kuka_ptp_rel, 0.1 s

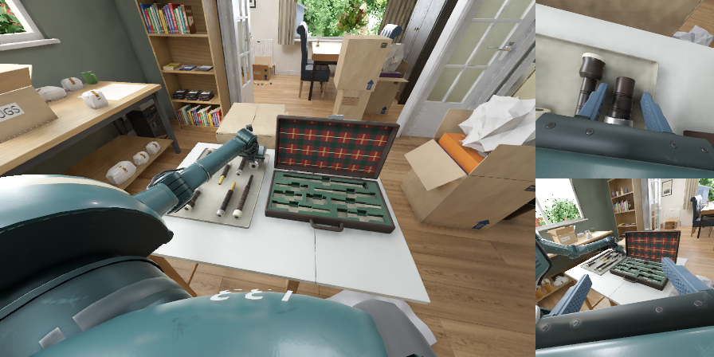R joints -21 37 58 128 -49 81 -48, 296 -319 341, 50 86 -7, 86 -50 6, 110. L joints 45 35 -32 60 -150 61 29, 656 428 36, 53 20 -82, 34 -94 -1, 53. Torso joints 357. Base. Head 30 43. Camera 101 42 540, 63 37 -68, 50 -86 0

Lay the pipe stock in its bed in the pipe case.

L: GRIP(24.2)
